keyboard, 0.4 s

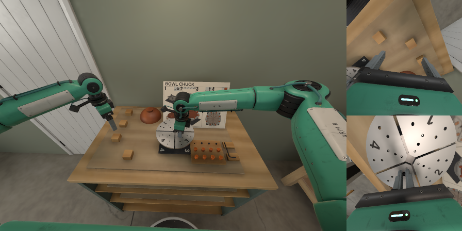R 37 489 398, -1 100 0, 24 0 97, 9. L -323 416 417, 0 100 -1, -69 0 72, 104. Base. Camera 602, 0 66 75, 100 0 0

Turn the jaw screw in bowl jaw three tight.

R> e48 x8
